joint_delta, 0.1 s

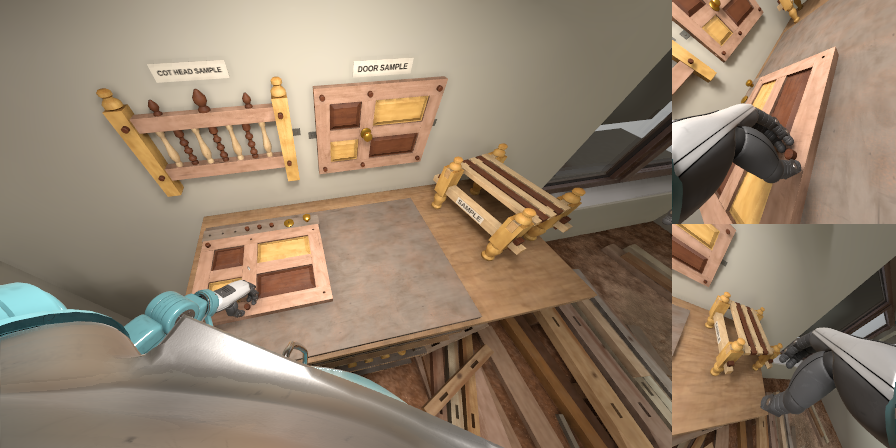R joints 120 87 -113 117 61 -56 45, 470 -426 417, 21 -2 -98, 97 -10 21, 58, tips 15 11 125, 21 84 126, 5 84 126. L joints -43 29 10 119 32 -39 -5, 229 345 57, 0 0 -100, -99 16 0, 23, tips 15 -27 125, 24 -65 125, 6 -65 125. Torso joints 511. Base. Head 19 50. Camera 93 25 703, 61 21 -77, 33 -95 0

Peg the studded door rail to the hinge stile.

R500500500500500500500501t500500500i500501500m500500500 L500500501501500499500503t500501500i500498500m500498500 B500500500 E500500
